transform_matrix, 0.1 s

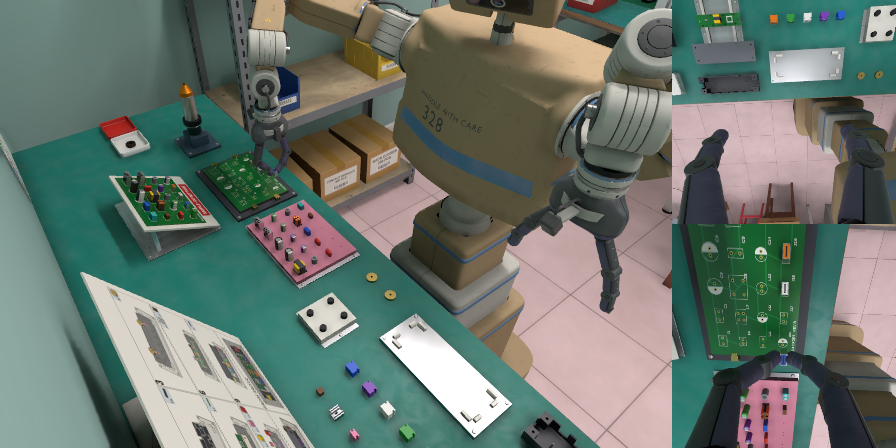R 340 -344 74, 0 1 -100, -100 -1 0, 3, tips 0 -11 145, 0 9 146. L 274 351 291, 0 0 -100, 0 -100 0, 126, tips 0 75 146, 0 -74 147. Base. Camera 785 528 787, -43 -59 -68, -81 59 0
right matrix: 0.010 -1.000 -0.002 0.340 -1.000 -0.010 0.009 -0.344 -0.009 0.002 -1.000 0.074; gripper: 0.003; thumb: 0.000 -0.011 0.145; index: 0.000 0.009 0.146
left matrix: 1.000 0.001 -0.003 0.274 0.001 -1.000 -0.001 0.351 -0.003 0.001 -1.000 0.291; gripper: 0.126; thumb: 0.000 0.075 0.146; index: 0.000 -0.074 0.147
base: 0.000 0.000 0.000

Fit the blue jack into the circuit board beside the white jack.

right matrix: 0.010 -1.000 0.000 0.342 -1.000 -0.010 0.000 -0.376 0.000 0.000 -1.000 0.065; gripper: 0.000; thumb: 0.000 -0.004 0.142; index: 0.000 -0.002 0.141
left matrix: 1.000 0.001 -0.002 0.274 0.001 -1.000 0.000 0.350 -0.002 0.000 -1.000 0.291
